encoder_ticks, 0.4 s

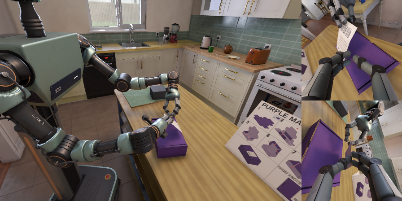R joints 18 -3 96 60 -75 -40, 598 -23 1029, 42 85 -31, 42 12 90, 0, tips 0 -7 145, 12 5 147, -12 4 146. L joints 42 5 62 60 -101 -20, 617 87 996, -2 -82 -58, -86 31 -40, 3, tips 0 11 145, 12 -10 147, -12 -10 147. Torso joints 753. Base. Camera 555 -568 1473, -7 85 -52, 99 10 3
2249,2018,3138,2726,1193,1595,0,0,-7,145,12,5,147,-12,4,146,2527,2101,2754,2727,898,1818,3,0,11,145,12,-10,147,-12,-10,147,753,0,0,2048

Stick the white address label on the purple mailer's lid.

2240,2025,3106,2732,1197,1573,0,0,5,138,12,-5,142,-12,-8,140,2527,2101,2753,2727,898,1818,3,0,11,146,12,-10,147,-12,-10,147,753,0,0,2048
